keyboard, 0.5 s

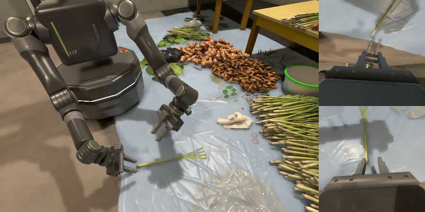R -168 652 325, 62 78 10, 16 0 -99, 35. L -61 543 401, -63 71 -33, 47 0 -88, 34. Camera 708, -6 68 73, 100 9 0

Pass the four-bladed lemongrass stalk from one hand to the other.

R> d30 f31 w24 x4
